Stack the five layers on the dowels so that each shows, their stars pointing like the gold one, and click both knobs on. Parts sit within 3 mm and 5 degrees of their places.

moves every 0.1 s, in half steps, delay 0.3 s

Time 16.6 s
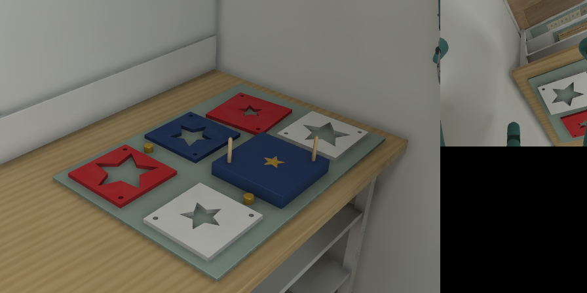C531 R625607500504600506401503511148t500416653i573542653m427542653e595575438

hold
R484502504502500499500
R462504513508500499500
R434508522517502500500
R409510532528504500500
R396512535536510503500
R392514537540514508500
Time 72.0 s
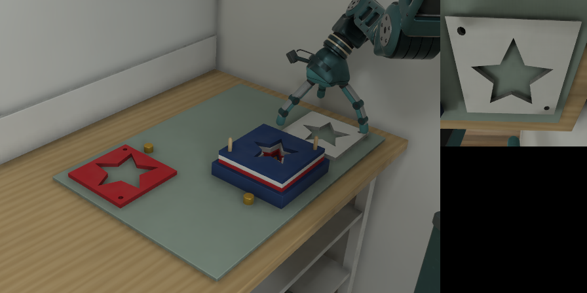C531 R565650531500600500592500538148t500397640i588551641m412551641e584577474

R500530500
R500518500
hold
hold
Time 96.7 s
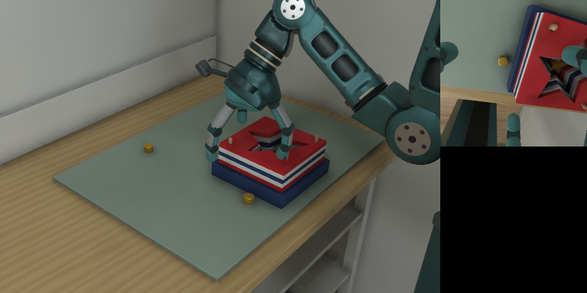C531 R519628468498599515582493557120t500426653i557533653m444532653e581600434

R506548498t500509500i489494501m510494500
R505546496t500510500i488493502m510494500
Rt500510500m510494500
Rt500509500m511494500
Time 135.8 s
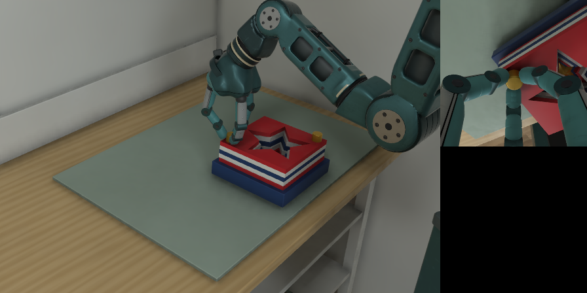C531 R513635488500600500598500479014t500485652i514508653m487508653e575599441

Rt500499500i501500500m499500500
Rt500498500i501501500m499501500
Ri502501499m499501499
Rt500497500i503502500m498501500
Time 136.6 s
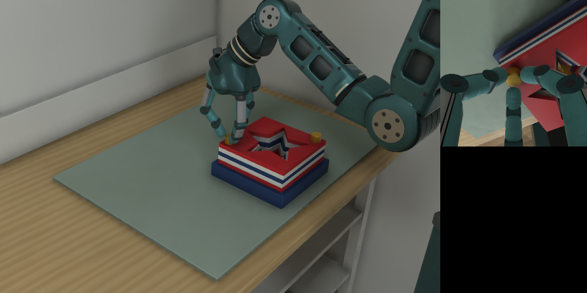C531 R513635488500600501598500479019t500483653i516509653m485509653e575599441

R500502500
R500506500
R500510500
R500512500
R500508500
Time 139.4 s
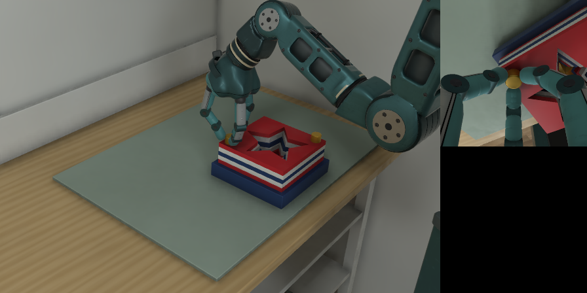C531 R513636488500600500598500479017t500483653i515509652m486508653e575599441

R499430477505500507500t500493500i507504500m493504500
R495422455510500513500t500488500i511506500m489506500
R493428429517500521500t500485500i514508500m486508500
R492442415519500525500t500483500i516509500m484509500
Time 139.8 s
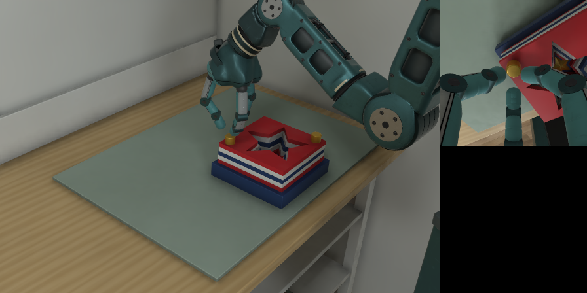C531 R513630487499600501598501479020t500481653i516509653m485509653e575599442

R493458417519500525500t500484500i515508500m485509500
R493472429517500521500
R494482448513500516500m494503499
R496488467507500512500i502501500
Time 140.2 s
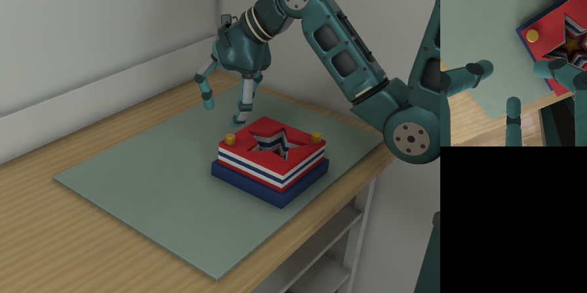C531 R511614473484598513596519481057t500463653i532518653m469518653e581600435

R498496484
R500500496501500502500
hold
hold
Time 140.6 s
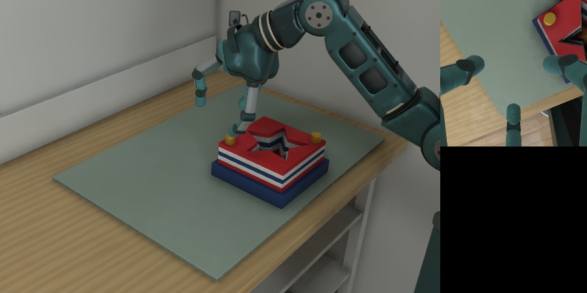C531 R510611464474594521594530482074t500455653i539523653m461522653e591600429

hold
hold
hold
hold
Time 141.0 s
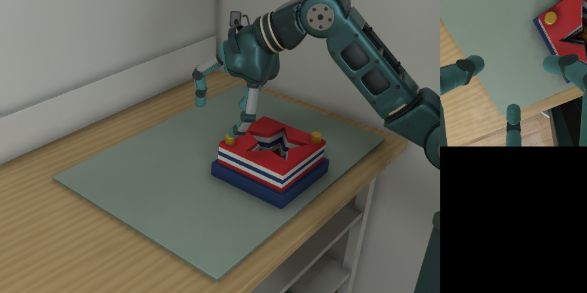C531 R510611463473594521593531482074t500455653i539523653m461523652e592600429

hold
hold
hold
hold
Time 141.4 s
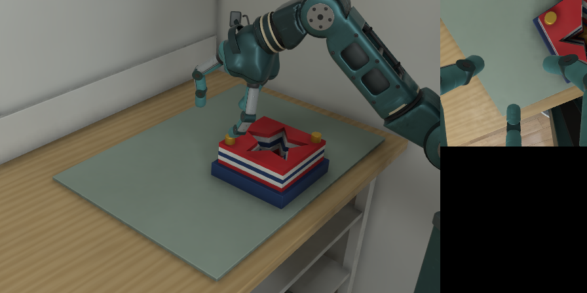C531 R510611463473594521594531482074t500455653i539523653m461523652e592600429

done
